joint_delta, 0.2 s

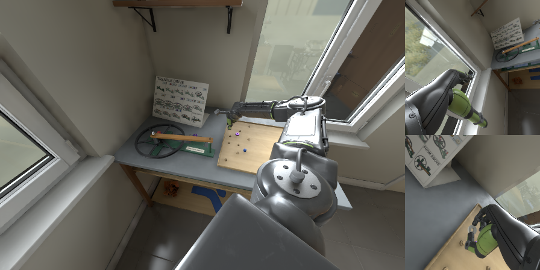R joints 83 87 -109 76 58 -40 62, 409 -684 67, -1 -2 -100, 64 -77 1, 9, tips 18 30 107, 18 63 108, 6 44 64, -10 42 57, -22 41 52. L joints 115 84 -30 130 -54 103 -142, 206 270 500, 24 -11 -97, -87 43 -26, 96, tips 15 12 123, 21 -106 124, 4 -106 125, -13 -107 122, -28 -104 102. Torso joints 400. Base. Head -48 42. Camera 76 -63 616, 50 -55 -67, -74 -67 0

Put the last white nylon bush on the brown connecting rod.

R512551528610491483440491t500502498i501496499m500500501r500499500l500500500
